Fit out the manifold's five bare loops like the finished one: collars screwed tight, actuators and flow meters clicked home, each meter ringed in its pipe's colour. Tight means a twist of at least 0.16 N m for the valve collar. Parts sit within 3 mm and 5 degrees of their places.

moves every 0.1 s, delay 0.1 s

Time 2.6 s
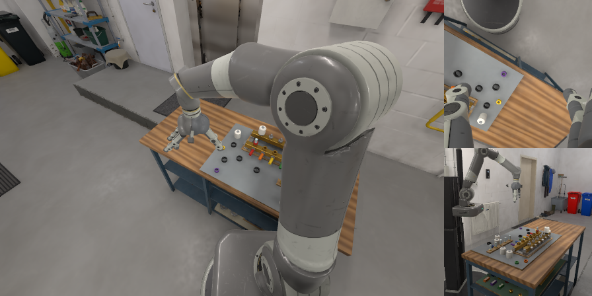C550 R474640368500600500400500505152t500407676i530622659m500590678r470622659e529532296 E502551

hold
hold
R500500500
hold
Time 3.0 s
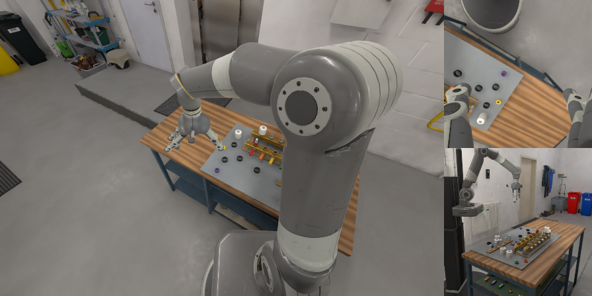C550 R475640369500600500400500505152t500407676i530622659m500590678r470622659e529532296 E502551

hold
hold
E499500
E484500
E456500
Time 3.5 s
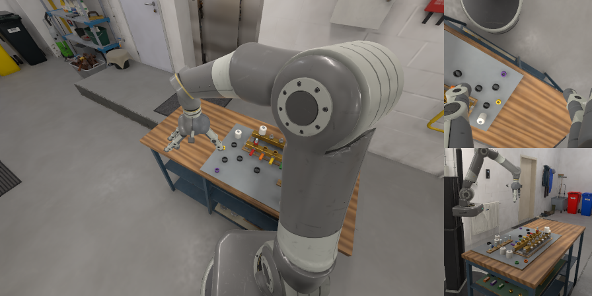C550 R474640368500600500400500505152t500407676i530622659m500590678r470622659e529531296 E502551

E427500
E413500
E421500
E448500
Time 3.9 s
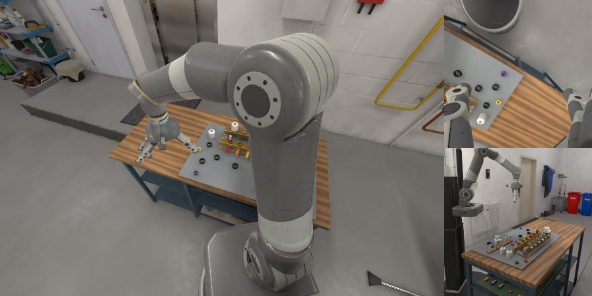C550 R436640356500600500403500475152t500407676i530622659m500590678r470622659e510531302 E485551

hold
hold
hold
hold
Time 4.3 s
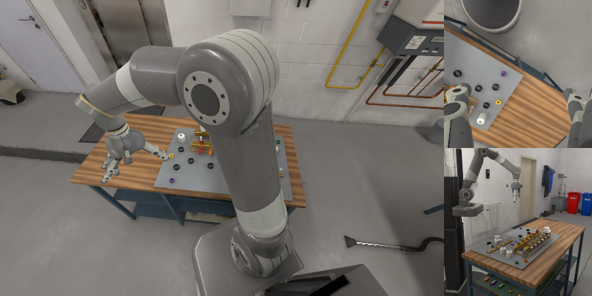C550 R421640346500600500407500463152t500407676i530622659m500590678r470622659e501531303 E478551

hold
hold
R501502505500502500500t500504500i500502498m500496500r500502498
R502506512500504500500t500512500m500488500
R503514523500507500500t500511500m500489500
